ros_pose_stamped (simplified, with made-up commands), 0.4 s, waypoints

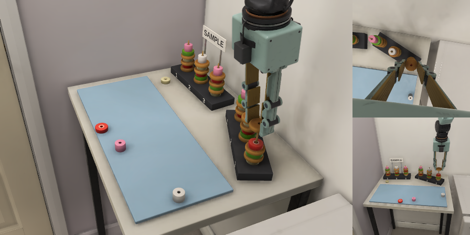R 251 -836 155, 0 -12 -99, -100 0 0, 45. Camera -300 -356 659, 73 -36 -58, -42 -91 2
pose: {position: {x: 0.2511, y: -0.8359, z: 0.1547}, orientation: {x: 0.705, y: -0.707, z: 0.044, w: 0.042}}
gripper: {position: 0.0451}

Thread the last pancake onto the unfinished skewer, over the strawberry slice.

pose: {position: {x: 0.2513, y: -0.8361, z: 0.1536}, orientation: {x: 0.705, y: -0.707, z: 0.045, w: 0.042}}
gripper: {position: 0.0543}
